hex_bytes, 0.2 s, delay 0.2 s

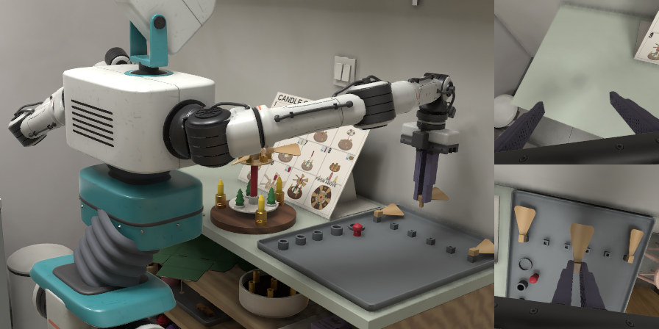R 424 497 1479, -2 100 -1, 61 0 -79, 12. L -286 460 1931, 24 87 44, 88 0 -48, 128. Base. Camera 618, 1 28 96, 100 -2 0

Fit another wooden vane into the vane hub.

72460674D7FE7FC750FF3800800800800800800000800800800
